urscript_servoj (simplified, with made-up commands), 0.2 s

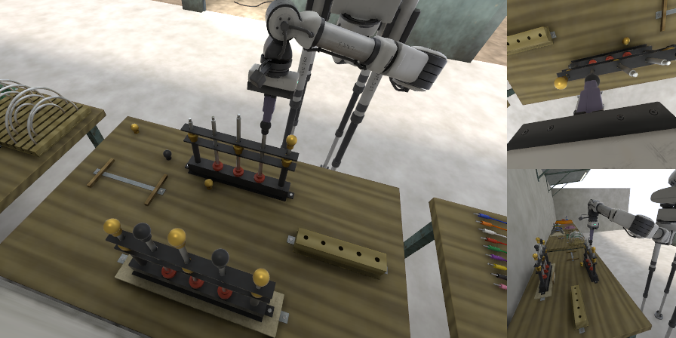R joints -31 106 72 99 77 102 -73, 707 -175 1136, 12 0 -99, 2 -100 1, 0. Torso joints 664. Base. Camera 1213 -74 1556, -61 -15 -78, -31 95 5
servoj([-0.5383, 1.8557, 1.2604, 1.7302, 1.3481, 1.7799, -1.2763])
rq_move(255)
set_torso([0.664])
set_base([0.000, 0.000, 0.0000])

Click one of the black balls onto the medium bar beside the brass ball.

servoj([-0.5356, 1.8374, 1.2878, 1.7354, 1.3609, 1.7688, -1.2747])
rq_move(254)
set_torso([0.663])
set_base([0.000, 0.000, -0.0004])
